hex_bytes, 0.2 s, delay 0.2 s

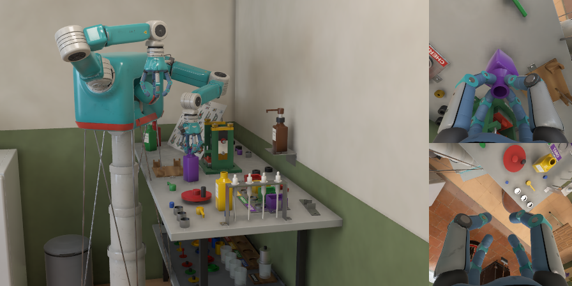R -204 229 1926, -1 100 0, 21 0 -98, 41, tips 0 -27 124, 27 0 123, 0 27 123, -27 0 123. L -100 518 2286, -1 100 0, -92 -1 -39, 21, tips 0 17 122, 18 0 122, 0 -17 122, -17 0 122. Base. Camera 646, 0 21 98, 100 0 0

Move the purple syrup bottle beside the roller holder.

800800800800800800AD48008008008008008008008008008008008008037FD80A800800800F3780082F8198448008388007C982B7C880082C800800800
